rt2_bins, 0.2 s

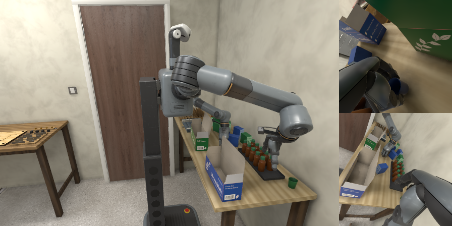R 347 -477 1142, -1 0 -100, 42 91 0, 96, tips 16 -12 122, 29 106 124, 6 107 125, -18 107 121. L 412 81 886, 22 13 -97, 47 85 22, 32, tips 17 -22 123, 26 -71 125, 6 -70 124, -14 -66 121. Base. Camera -105 -1011 1535, 11 94 -32, 99 -12 -3

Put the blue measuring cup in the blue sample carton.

0 128 128 128 128 128 128 0 128 128 128 128 128 128 128 128 128 128 128 128 128 128 133 128 128 128 212 128 126 128 127 131 127 128 131 127 128 130 128 128 128 128
